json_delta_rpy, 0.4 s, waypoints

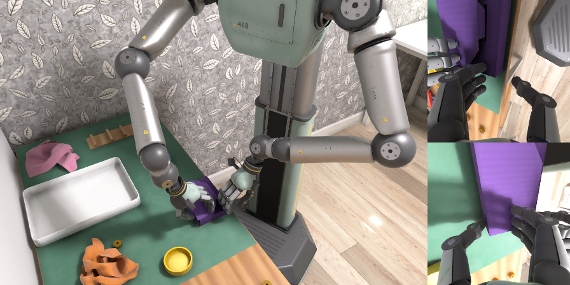R 420 -31 806, -37 17 -91, -83 39 41, 46, tips 0 -32 145, 23 30 146, 0 31 147, -23 31 147. L 330 46 798, 38 -18 -91, -83 37 -42, 46, tips 0 33 145, 23 -31 146, 0 -31 147, -23 -31 146. Base. Camera 982 449 1705, -62 -45 -64, -58 82 -2

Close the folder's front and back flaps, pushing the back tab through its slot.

{"right": {"position": {"x": -0.9, "y": 0.0, "z": -3.4}, "rotation": {"roll": -0.7, "pitch": -1.8, "yaw": 0.0}, "thumb": {"thumb_x": 0.0, "thumb_y": -0.4, "thumb_z": 0.0}, "index": {"index_x": 0.0, "index_y": 0.8, "index_z": 0.2}, "middle": {"middle_x": 0.0, "middle_y": -0.1, "middle_z": 0.5}, "ring": {"ring_x": 0.0, "ring_y": -0.4, "ring_z": 0.0}}, "left": {"position": {"x": 0.1, "y": 0.2, "z": -0.6}, "rotation": {"roll": 0.1, "pitch": 0.1, "yaw": 0.1}, "thumb": {"thumb_x": 0.0, "thumb_y": 0.3, "thumb_z": 0.0}, "index": {"index_x": 0.0, "index_y": 2.0, "index_z": 0.0}, "middle": {"middle_x": 0.0, "middle_y": -0.2, "middle_z": 0.0}, "ring": {"ring_x": 0.0, "ring_y": -0.3, "ring_z": 0.1}}}
